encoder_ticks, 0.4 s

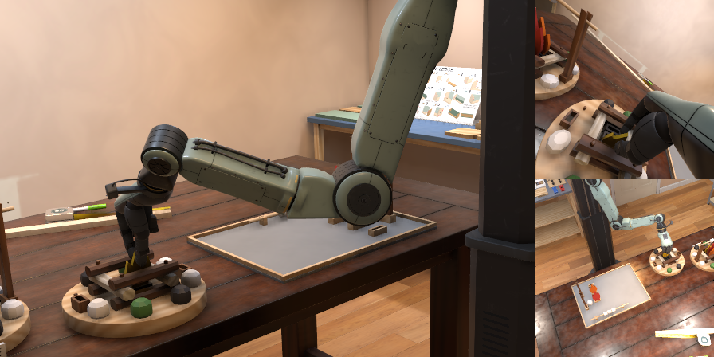R joints -47 12 100 -35 -89 53, 527 317 1028, 6 -2 -100, 97 -22 6, 5, tips 19 39 149, 21 74 150, 8 53 80, -14 48 76. Torso joints 831. Base. Camera -618 1059 1504, 70 -67 -25, -70 -71 -5
1514,2186,3185,1655,1033,2651,5,19,39,149,21,74,150,8,53,80,-14,48,76,831,0,0,2048

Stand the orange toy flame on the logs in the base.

1514,2193,3206,1655,1009,2635,5,19,39,149,21,74,150,8,53,88,-13,48,79,832,0,0,2048
